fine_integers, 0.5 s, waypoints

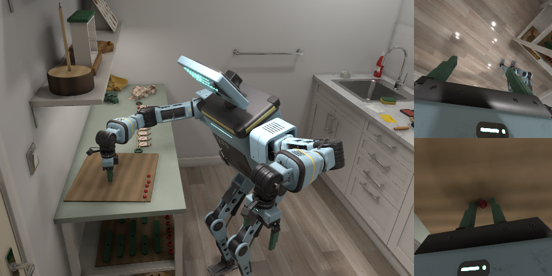R 639 -234 22, 0 -1 -100, -39 -92 1, 32. L 428 579 214, 0 0 -100, 0 -100 0, 110. Base. Camera 1034 1158 977, -50 -73 -47, -84 55 4
63904,-23365,2206,30646,-6292,-34,3233,42806,57878,21391,-31416,-21,-9,11000,0,0,0

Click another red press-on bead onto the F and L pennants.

63903,-23362,2302,30649,-6289,-28,33,42802,57867,21415,-31412,-20,-6,11000,-5,-23,0
